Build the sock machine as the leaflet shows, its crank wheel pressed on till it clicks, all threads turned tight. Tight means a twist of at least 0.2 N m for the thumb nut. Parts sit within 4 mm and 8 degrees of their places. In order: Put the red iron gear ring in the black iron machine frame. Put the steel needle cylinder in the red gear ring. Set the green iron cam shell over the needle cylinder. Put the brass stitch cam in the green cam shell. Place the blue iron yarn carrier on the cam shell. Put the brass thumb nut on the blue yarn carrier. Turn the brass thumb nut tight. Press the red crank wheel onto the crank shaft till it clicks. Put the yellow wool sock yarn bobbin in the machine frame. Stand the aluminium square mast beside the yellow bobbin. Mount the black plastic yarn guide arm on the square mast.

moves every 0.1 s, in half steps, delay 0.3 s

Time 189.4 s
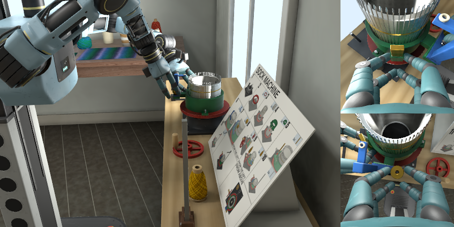C525 R498605524541591506515500401029t518479629i519524631m481518629r481483629e461513458 L513616550539574445419499441019t518517630i519482630m481496625r481504625e432557623

R499500498500496500500t500500501
R498496492494470510500
R499494485487434523500t500502500
R502492479482404534500
R507492478481394537500t500502499
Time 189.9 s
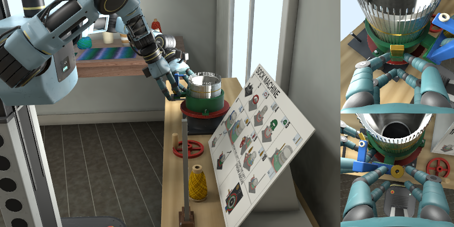C525 R498605524540591507519500402035t519473632i519524631m481524631r481476631e462513457 L513616550539574445419499441019t519517630i519482630m481496625r481504625e432557623

R508494485486420530500
R503496492493454517500t500502500
Rt500501500
hold
R499498498
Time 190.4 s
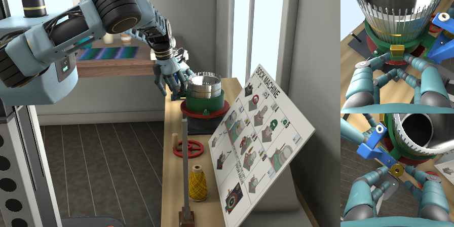C525 R499604521513598512570500429033t519475631i519524631m481524631r481476631e469524446 L513616550539574446419499441019t519517630i519482630m481496625r481504625e432557623

hold
hold
R498500496501498497500
Rt500506500i500494499m500495500r500505500
Rt500510500m500490500r500510500
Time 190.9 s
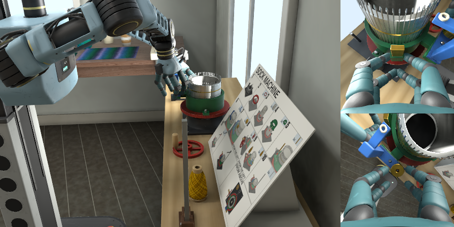C525 R499604521512599512571500430032t519476631i519524631m481524631r481476631e470524446 L513616550539574446419499441019t519517630i519482630m481496625r481504625e432557623

Rt500505500i500494500
Rt500502500i500495500m500495500r500504500
Rt500508497i500489496m500490496r500510496
Rt500525488i500466481m500469481r500531481
R497498499500502500500t500536477i500452462m500456463r500544463
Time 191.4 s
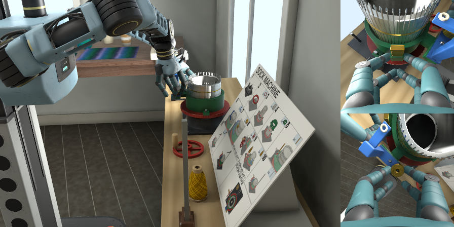C525 R499604521513598513572500431022t519481631i519520631m481516631r481484631e470524445 L513616550539574446419499441019t519517630i519482630m481496625r481504625e432557623

R497498499500510500500t500536476i500452460r500537467
R496496500500520500500t500535478i500453461m500466470r500534470
R496496500500530500500t500533479i500453462m500466471r500533471
R494498501502534499500r500533472
R495498503502534499500t501533480i500453463m500467472
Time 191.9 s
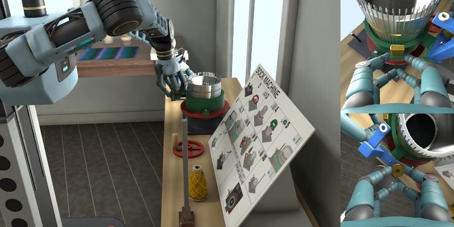C525 R499604522513598512569500428017t518484630i519518631m481505626r481496626e469524446 L513616550539574446419499441019t519517630i519482630m481496625r481504625e432557623

R495498503502534499500
R495496503500534500500
R495496503500534500500
R495496503500534500500i500454464m500467473r500532473
R496498502502534499500e492490520
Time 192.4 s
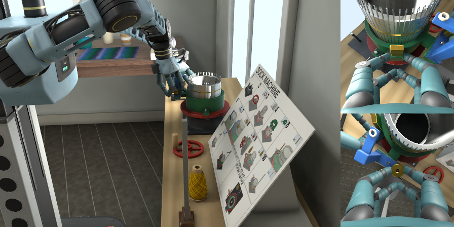C525 R498604523516598509550500414018t518484630i519518631m481505626r481495626e468522449 L513616550539574446419500441019t519517630i519482630m481496625r481504625e432557623

R496498500502526499500
Rt501532481m500468473
hold
Li500552448
hold
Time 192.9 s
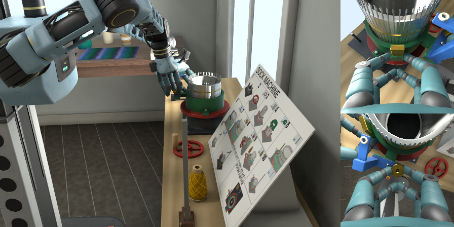C525 R497604523517598506533500406018t518484630i519518631m481505626r481495626e467520452 L513616550539574445419499441019t519517630i519482630m481496625r481504625e432557623

hold
R500496496500494500500t500517493i500473487m500482489r500518489
R499496494500488500500t500499500i500499500m500499500r500499500
Rt500498500i500502500m500502500r500498500
Rt501496500i500504500m500504500r500497500
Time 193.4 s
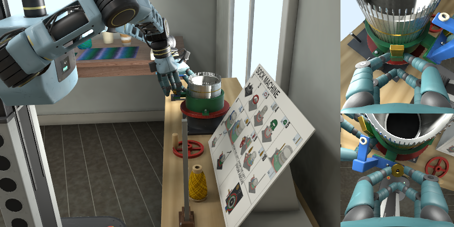C525 R497604523517598506533500406018t518484630i519518631m481505626r481495626e467520452 L513616550539574445419500441019t519517630i519482630m481496625r481504625e432557623

Rt501494500i500507500m500511502r500490502
Rt501493500i500507500m500514503r500487503
Rt500496500i500503500m500513503r500487503
Rt500499501m500510503r500490503
hold
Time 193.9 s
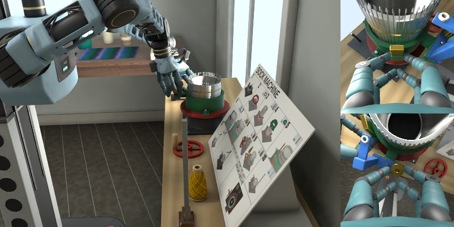C525 R498604523517598507538500407032t519476630i519525631m481514628r481486628e467520451 L513616550539574446419499441019t519517630i519482630m481496625r481504625e432557623

Rm500504501r500496501
R496488497 L495496498502496499500
R496470497 L490496494502490499500
R495454496 L489498492500488500500
R494448496 L489496492499490498500
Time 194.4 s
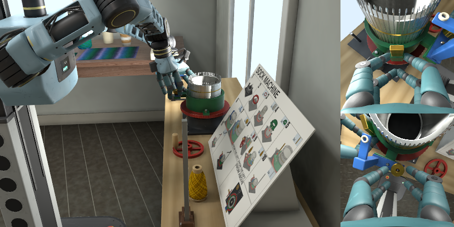C525 R498604523517598506538500407034t518475631i519526631m481524631r481476631e467520451 L513616550539574446419499441019t519517630i519482630m481496625r481504625e432557623

R494458496
R496474497
hold
hold
hold
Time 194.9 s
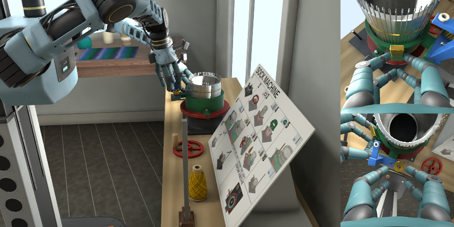C525 R497595523517598507538500407034t518475631i519525631m481525631r481475631e466517449 L512616549543574448423500436019t519517630i519482630m481496625r481504625e431557624

hold
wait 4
R508466503504496494500 Lt500479491i500534480m500522485r500478485
R520432508506494490500 Lt500499500i500499500m500501500r500501500
R533398512508492485500 Lt500502500i500498500m500498500r500502500
R539386511510490484500t500494500i500505500m500506500r500494500 Lt500504500i500497500m500496500r500504500
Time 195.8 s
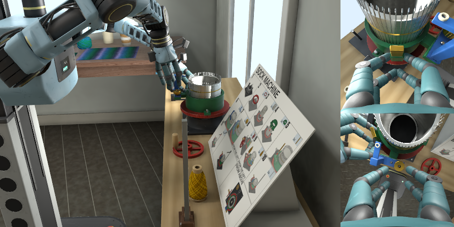C525 R497594523517598507538500408034t518475631i519525631m481525631r481475631e466517449 L512616549543574448423500436020t519517630i519482630m481495625r481505625e431557624

R548380507511490481500t500491500i500509500m500509500r500491500e480470488 Lt500508500i500494500m500488502r500511502
R554380499511488478500i500508500 L497494499t500509501i500492500m500485504r500515504
R561384491514486475500 L490470507t500505500i500495500m500485504r500515504
R564390485513486473500r500497500 L480444515t500502500i500499500m500489503r500511503
R560406480513488473500 L460424518m500493502
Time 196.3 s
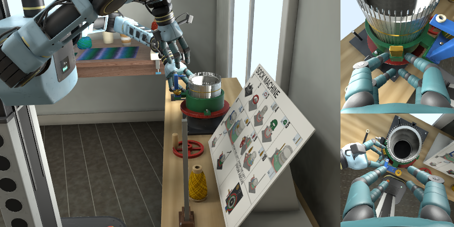C525 R507572525528595515544501410048t518468631i519532631m481532631r481469631e462511446 L512615549543574448423500436035t519525631i519474631m481485628r481515628e431557624

R549422482510490477500 L439420513501500502500t500506500i500495500m500490501r500510501
R529452487 L417422500497490508500t500517501i500483501m500480501r500520501
R514476493 L409432484493478517500t500528500i500471500m500470500r500530500
L426454466488460529500t500527500i500472500m500471500r500529500
R499498498 L456478453484446540500
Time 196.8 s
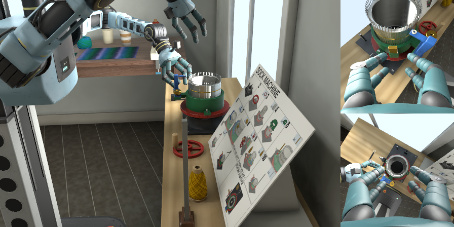C525 R518553523541587525552500415051t518466631i519534631m481533631r481466631e460508440 L504601552543574449424499435050t519533631i519468631m481469631r481531631e421553627

L482498444483438545500i500490499
L495506442482434548500
L498508440481432546500
L497508441481430546500e584500470
L497508441482430543500e585494463
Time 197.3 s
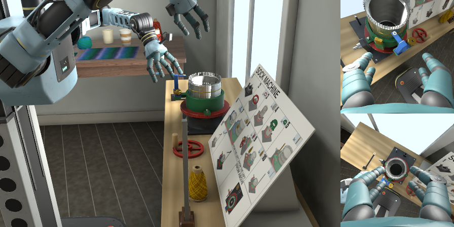C525 R519552522542587526552500415051t518466631i519534631m481533631r481466631e460508441 L494597543540580456455475414104t519560631i519440631m481440631r481560631e424552626

L498508443484428542500e581496461
L499508442485428541500
L498508443484426540500
L497508441486426539500
L498508443487426536500
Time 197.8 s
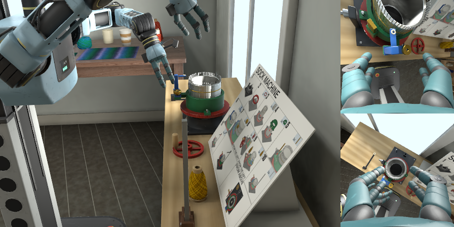C525 R519552523542587526552500415051t518466631i519534631m481533631r481466631e460508441 L494599532534587464512458410105t519560631i519440631m481440631r481560631e441552619

L499508442489424535500
L499508442490424532500e564500436
L501510441491422531500e559500436
L504512442491422531500e555502431
L506514441492420529500e552506426
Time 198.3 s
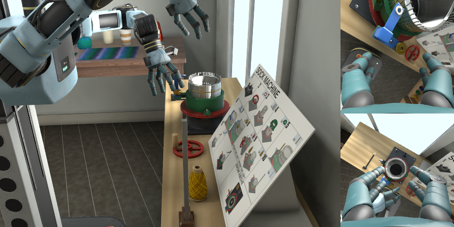C525 R519552523542587526552500415051t518466631i519534631m481533631r481466631e460508441 L494601520527592473566461436105t519560631i519440631m481440631r481560631e456553607

L508518442493420526500e546510424
L513520442497420524500e543512422
L515520443498420521500e538508422
L520522443499418521500
L522524442498418519500
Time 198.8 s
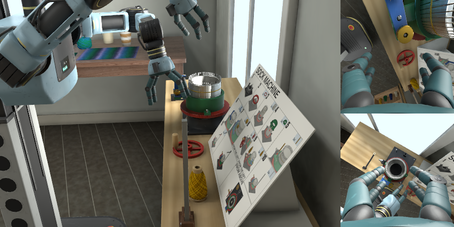C525 R519552522542587526552500415051t518466631i519534631m481533631r481466631e460507440 L496605508520596482596477486105t519560631i519440631m481440631r481560631e467554592

L524526442500418518500
L526528442502418517500
L527528443502418517500
L527528443501418515500
L527528443503418514500
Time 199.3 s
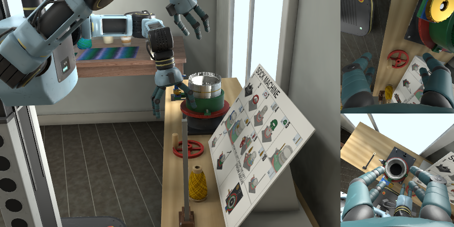C525 R519552522542587526552500415051t518466631i519534631m481533631r481466631e460508441 L501610497513599492590491543105t519560631i519440631m481440631r481560631e473557574

L528528445503418514500
L525526449503426514500
L521522458502436512500
L512512471499458507500
L507506487499478503500
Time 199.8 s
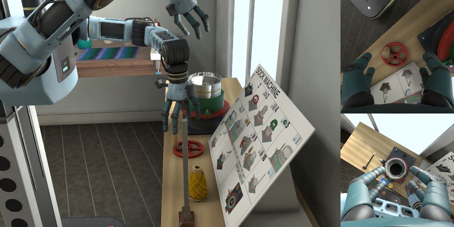C525 R519552522542587526552500415051t518466631i519534631m481533631r481466631e460508441 L507616485503600500552498586105t519560631i519440631m481440631r481560631e474560554

hold
hold
hold
hold
hold
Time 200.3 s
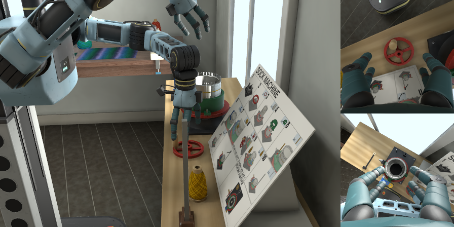C525 R519552522542587526552500415051t518466631i519534631m481533631r481466631e460508441 L509618481500600501535500594105t519560631i519440631m481440631r481560631e473561548

hold
R496500502 L499500503
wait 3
R498498501 L501516506500498500500
L503534510499496498500
L503552510
L501560506
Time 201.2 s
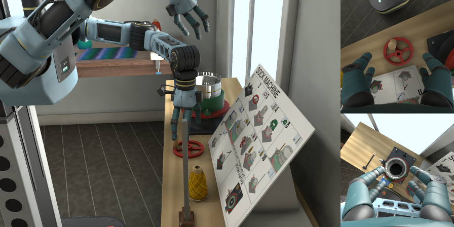C525 R519552522542587526552500415051t518466631i519534631m481533631r481466631e460508441 L509618482500600501535500594105t519560631i519440631m481440631r481560631e473561548

L499562503
L498558501
L497548499
L498536501
L498520501498500501500
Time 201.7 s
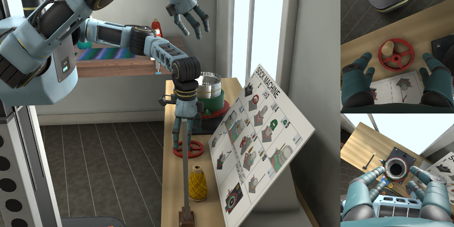C525 R519552522542587526552500415051t518466631i519534631m481533631r481466631e460508441 L510630483500600500534500594105t519560631i519440631m481440631r481560631e472566548

L498508501
hold
Lt500495500i500505500m500505500r500496500
hold
Lt500495500i500505500r500496500
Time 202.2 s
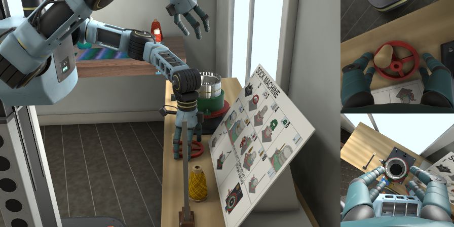C525 R519552522542587526552500415051t518466631i519534631m481533631r481466631e460508441 L510636483500600500534500594105t519560631i519440631m481440631r481560631e471569548

Lt500495500i500505500m500504500r500496500
Lt500495500i500505500m500504500r500496500
Lt500495500i500505500m500505500r500496500
Lt500501500i500499500m500499500r500496500
Lt500499500i500501500m500501500r500501500
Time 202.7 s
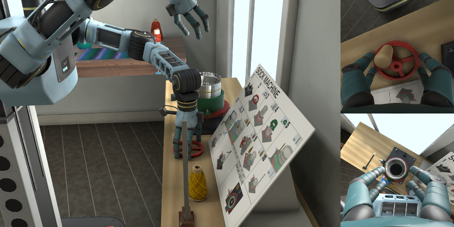C525 R519552522542587526552500415051t518466631i519534631m481533631r481466631e460508441 L510636483500600500534500594091t519553631i519446631m481445631r481555631e471569548

Lt500480500i500531500m500530500r500471500
Lt500460495i500559487m500559488r500443488
Lt500447486i500574469m500574470r500426469
hold
Lm500573469
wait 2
L496476497498498501500
L492452493495494503500
L476434472481482507500
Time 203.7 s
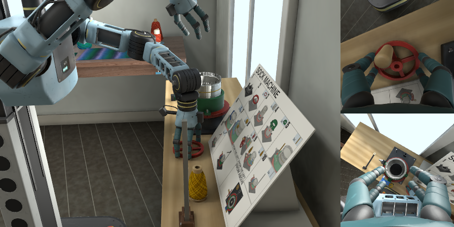C525 R519552522542587526552500415051t518466631i519534631m481533631r481466631e460508441 L510636483500600500533500594085t519549631i519449631m481448631r481550632e471569548

L458430450467470515500
L442432431454458519500
L435434426448452525500
L430440430443450529500
L432446443445452533500
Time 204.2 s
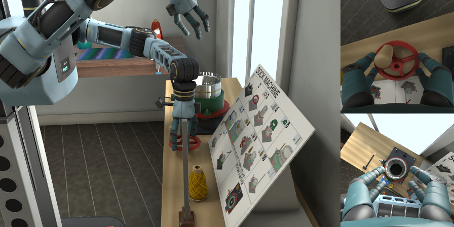C525 R519552522542587526552500415051t518466631i519534631m481533631r481466631e460508441 L505624476495599484519516597085t519549631i519449631m481448631r481550632e472567552

L441462463453462531500
L451474483463470528500
L459484494470478525500
L459484494473484523500e451598510
L457488504468480530500e410650492
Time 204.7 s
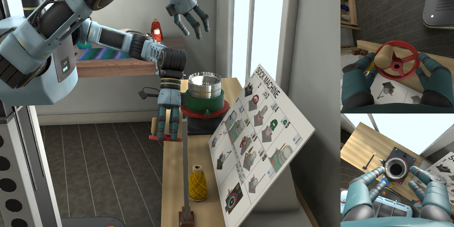C525 R519552522542587526552500415051t518466631i519534631m481533631r481466631e460508441 L492615464487585449483549585085t519549631i519449631m481448631r481550632e470575562

L450492521462474540500e365682482
L442502541454470551500e341666492
L435506554452470556500e334634505
L431510558452472559500e338600518
L430510556450472560500e344572529
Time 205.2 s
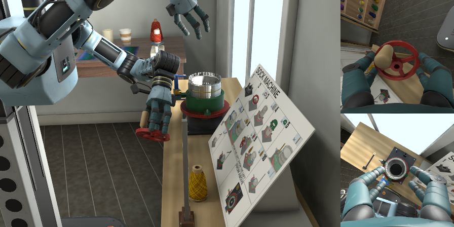C525 R519552522542587526552500415051t518466631i519534631m481533631r481466631e460508441 L482612465479565427458561567085t519549631i519449631m481448631r481550632e452602563

L429510555450472560500e344550533
L426508554449472558500e343534531
L429506550451476554500e351518525
L436506546458478549500e366506515
L454504533469484536500
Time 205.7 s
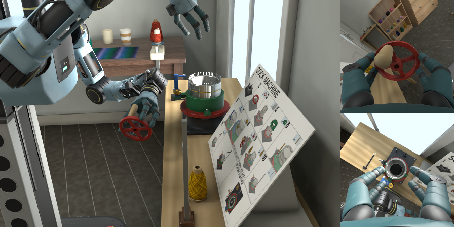C525 R519552523542587526552500415051t518466631i519534631m481533631r481466631e460508441 L468613476478525406422554533085t519549631i519449631m481448631r481550632e418618569

L472502516481492521500
L488500504491498509500
hold
hold
hold
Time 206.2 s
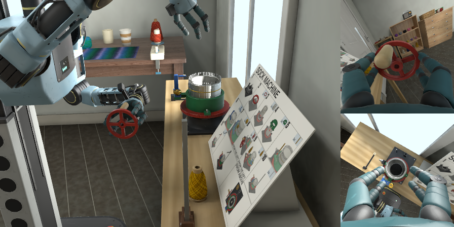C525 R519552523542587526552500415051t518466631i519534631m481533631r481466631e460508441 L459613483485500401409538514085t519549631i519449631m481448631r481550632e399618571

hold
hold
L497500499
L496500497
Li501573468m501573469r501429469
hold
L497498499
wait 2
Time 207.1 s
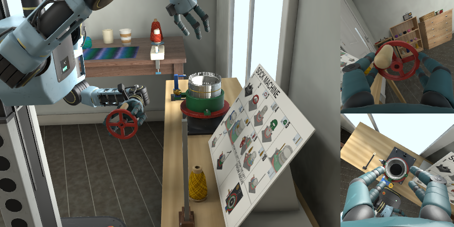C525 R519552523542587526552500415051t518466631i519534631m481533631r481466631e460508441 L459613482485500401408538514085t519549631i519449631m481448631r481550632e399618571

B500501500
B502506502
B505516505
Li501573469m501573470r501429470 B508529509
Li501573469m501573470r501429470 B511540512
Li501573469m501573470r501429470 B514549514
Li501573468m501573469r501429469 B516556516
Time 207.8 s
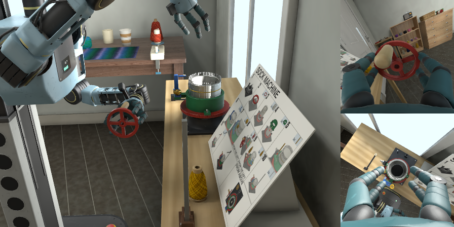C525 R520552528542587527553500415051t518466631i519534631m481533631r481466631e463508448 L461613488486500401408538513085t519549631i519449631m481448631r481550632e400618577

Li501573468m501573469r501429469 B517562518
Li501573469m501573470r501429470 B518566520
Li501573469m501573470r501429470 B518568521
Li501573469m501573470r501429470 B518567520
Li501573469m501573470r501429470 B517564519
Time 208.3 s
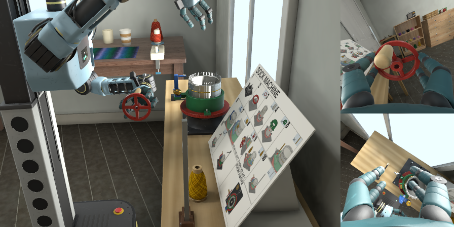C525 R526552566540587529558500419051t518466631i519534631m481533631r481466631e473508481 L469613522492500400408538507085t519549631i519449631m481448631r481550632e403618606

Li501573469m501573470r501429470 B516559517
Li501573469m501573470r501429470 B514552516
Li501573469m501573470r501429470 B512543513
Li501573469m501573470r501429470 B510533510
Li501573469m501573470r502429470 B507522507
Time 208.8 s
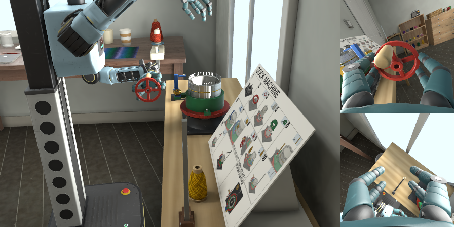C525 R529552608538587531563500423051t518466631i519534631m481533631r481466631e482508518 L475613560499500400407538501085t519549631i519449631m481448631r481550632e404618639

Li501573469m502573470r502429470 B503511503
Li502573469m502573470r502429470
Li502573469m502573470r502429470
Li502573469m502573470r502429470
Li502573469m502573470r502429470
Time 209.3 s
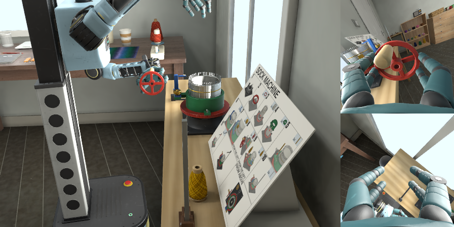C525 R530552621537587532565500424051t518466631i519534631m481533631r481466631e484508530 L477613572501500400407538499085t519549631i519449631m481448631r481550632e404619649

Li502573469m502573470r502429470
Li502573469m502573470r502429470
Li502573469m502573470r502429470
Li502573469m502573470r502429470
Li502573469m502573470r502429470
